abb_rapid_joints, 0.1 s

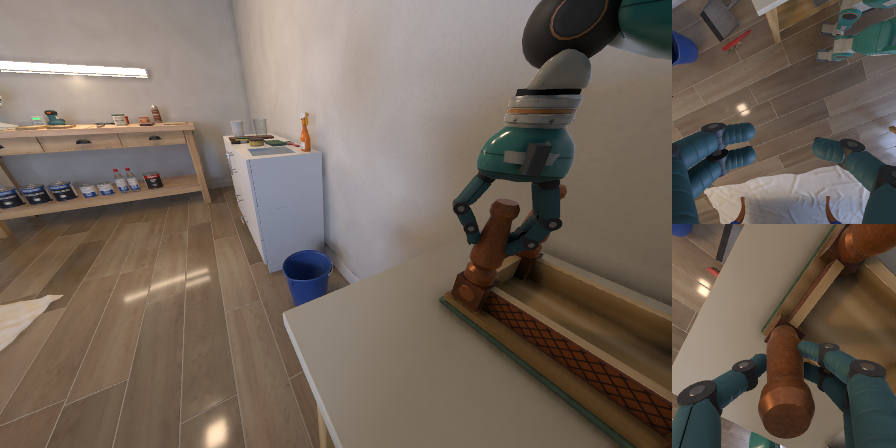R joints 71 58 -61 98 81 -90 165, 473 -223 899, 0 -1 -100, -37 -93 1, 26, tips 0 -22 145, 12 21 146, -12 21 146. L joints 91 90 -59 119 -69 99 -125, 362 302 1105, 0 0 -100, -100 -4 0, 48, tips 0 33 130, 12 -32 131, -12 -32 130. Torso joints 483. Base. Head 0 28. Camera 199 0 1067, 88 0 -47, 0 -100 0
T_ROB_R: MoveAbsJ [70.6,57.9,-60.7,98.1,81.2,-89.9,165.3], vmax, fine, tool0;
T_ROB_R: g_MoveTo 26.1;
T_ROB_R: Set_thumb [0.0,-22.4,144.7];
T_ROB_R: Set_index [11.5,20.8,145.9];
T_ROB_R: Set_middle [-11.5,20.9,146.1];
T_ROB_L: MoveAbsJ [90.8,89.6,-59.2,118.6,-69.0,98.9,-124.7], vmax, fine, tool0;
T_ROB_L: g_MoveTo 48.2;
T_ROB_L: Set_thumb [0.0,33.1,129.8];
T_ROB_L: Set_index [11.5,-32.4,131.1];
T_ROB_L: Set_middle [-11.5,-32.1,130.4];
Set_torso [483.3];
Set_base [0.0,0.0,0.0];
Set_head [0.0,28.0];

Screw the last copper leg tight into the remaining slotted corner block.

T_ROB_R: MoveAbsJ [70.7,57.9,-60.7,98.1,81.3,-90.0,165.1], vmax, fine, tool0;
T_ROB_R: g_MoveTo 11.3;
T_ROB_R: Set_thumb [0.0,-5.4,138.7];
T_ROB_R: Set_index [11.5,8.8,141.9];
T_ROB_R: Set_middle [-11.5,7.9,142.1];
T_ROB_L: Set_thumb [0.0,33.3,129.7];
T_ROB_L: Set_index [11.5,-32.6,131.1];
T_ROB_L: Set_middle [-11.5,-32.6,131.2];
